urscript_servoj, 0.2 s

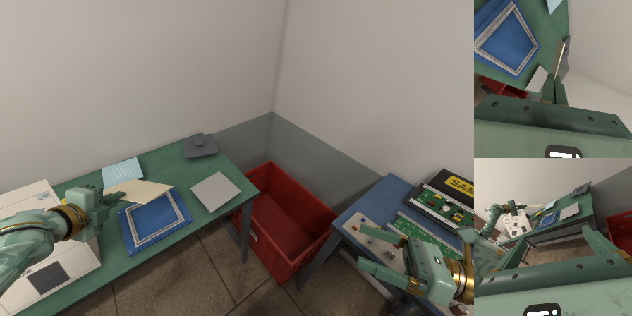R joints -32 40 22 123 -78 66 -77, 320 -264 231, 48 85 -19, 78 -52 -35, 110. L joints -17 43 11 135 48 -61 -57, 427 332 224, 83 -15 -53, 52 -10 85, 1. Torso joints 403. Base. Camera 128 4 647, 74 3 -67, 4 -100 0
servoj([-0.5625, 0.6983, 0.3920, 2.1432, -1.3589, 1.1432, -1.3386]) # right
rq_move(0) # right
servoj([-0.3054, 0.7504, 0.1848, 2.3643, 0.8295, -1.0646, -0.9911]) # left
rq_move(253) # left
set_torso([0.403])
set_base([0.000, 0.000, 0.0000])

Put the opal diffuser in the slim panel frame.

servoj([-0.5631, 0.6982, 0.3930, 2.1434, -1.3581, 1.1440, -1.3395]) # right
servoj([-0.1373, 0.6194, 0.0688, 2.3565, 0.6721, -1.2886, -0.8156]) # left
rq_move(255) # left
set_base([0.000, 0.000, 0.0001])
